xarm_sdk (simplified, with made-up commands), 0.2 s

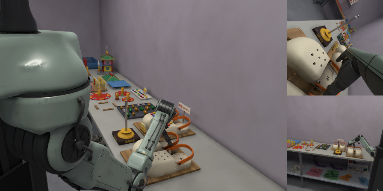R 117 713 96, 28 32 -91, -72 70 2, 78, tips 19 -11 148, 20 121 150, 8 53 89, -14 48 79. Base. Camera 358 -283 667, -32 89 -33, 94 35 4
arm.set_servo_cartesian([116.9, 712.8, 95.8, 178.7, 25.1, -134.8])
arm.set_gripper_position(578)
arm.move_thumb(19.3, -10.7, 148.2)
arm.move_index(20.1, 120.9, 149.7)
arm.move_middle(8.2, 52.7, 89.3)
arm.move_ring(-13.7, 48.2, 79.4)
base.move(0.0, 0.0, 0.0)

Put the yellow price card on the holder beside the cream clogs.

arm.set_servo_cartesian([116.9, 713.1, 102.3, 178.8, 25.0, -134.7])
arm.set_gripper_position(579)
arm.move_thumb(19.4, -10.6, 148.5)
arm.move_index(19.2, 122.5, 148.6)
arm.move_middle(8.2, 52.8, 89.2)
arm.move_ring(-13.7, 48.2, 79.2)
